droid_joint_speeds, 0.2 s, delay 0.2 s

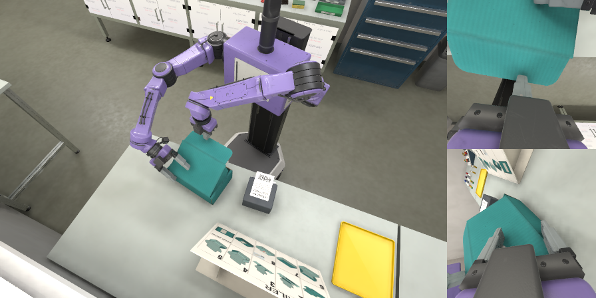R joints 82 24 93 59 -23 -76 -5, 615 -2 106, -9 81 -58, 70 -36 -61, 80. L joints 140 7 50 95 -11 -80 86, 440 0 181, -7 -1 -100, 11 -99 0, 0. Torso joints 697. Base. Camera 792 407 958, -38 -34 -86, -64 77 -2

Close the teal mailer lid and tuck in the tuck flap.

[-0.01, 0.00, 0.00, -0.01, 0.00, 0.00, -0.01, 0.15, -0.29, -0.02, 0.02, -0.18, 0.05, -0.14, -0.01, 1.00, 0.004, 0.000, 0.000, 0.00]
